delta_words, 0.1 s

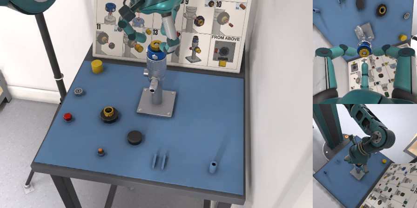R -1 425 563, 1 100 1, -45 -1 89, 43, tips 0 -30 136, 26 15 136, -26 15 136. Base. Camera 613, 0 74 67, 100 1 0

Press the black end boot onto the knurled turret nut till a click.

R right 1 up 8 away 5 tipaway 3 ccw 8 tipright 3i500500500m500500500 B500500500
